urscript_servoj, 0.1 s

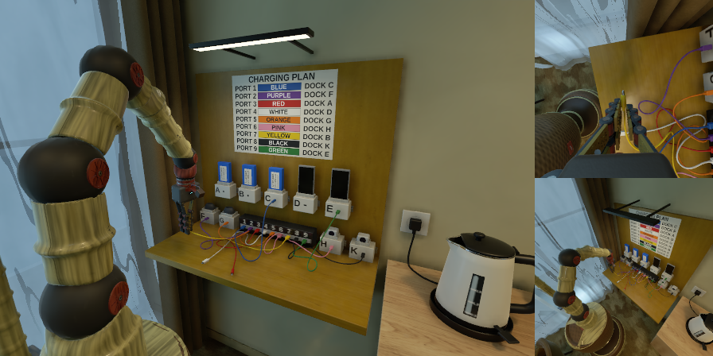R joints -22 3 30 97 5 47 -62, 515 219 107, 2 8 -100, 99 -16 1, 9. Torso joints 98. Base. Camera -181 -457 552, 87 42 -26, 43 -90 0
servoj([-0.3870, 0.0490, 0.5289, 1.6846, 0.0955, 0.8276, -1.0903])
rq_move(238)
set_torso([0.098])
set_base([0.000, 0.000, 0.0000])

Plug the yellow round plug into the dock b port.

servoj([-0.3388, 0.0525, 0.5049, 1.6617, 0.0735, 0.8539, -0.8511])
rq_move(255)
set_base([0.000, 0.000, 0.0001])
